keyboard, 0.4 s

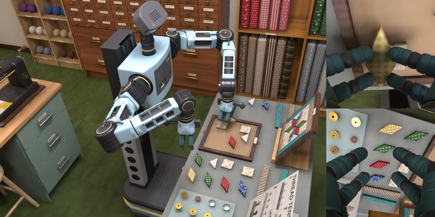R 4 988 944, 0 100 0, 12 0 99, 30, tips 19 -23 131, 19 23 131, -19 23 131, -19 -23 131. L 216 1198 1296, 0 100 1, -46 1 -89, 15, tips 19 15 110, 19 -16 110, -19 -15 110, -19 15 109. Base. Camera 1250, -6 64 76, 100 10 0

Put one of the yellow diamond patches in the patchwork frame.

L> a26 f12 s59 q19 x15
